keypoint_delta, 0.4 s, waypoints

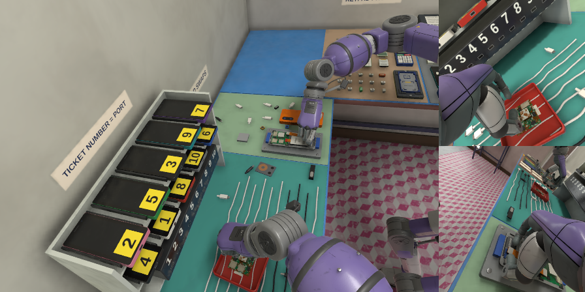R 202 694 661, -1 100 -2, -42 -3 -91, 10, tips 18 29 107, 18 64 107, 7 43 74, -10 41 66. L -50 657 283, 0 100 0, 89 0 -46, 12, tips 18 -28 107, 18 -66 108, 6 -44 74, -10 -40 66. Base. Camera 719, -11 71 69, 99 15 0

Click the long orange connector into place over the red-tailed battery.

R500503500497500495502500504t500505500i500497501m500500500r500500500 L500500500504500498496500502t500500500m500500500r500500500 B500500500
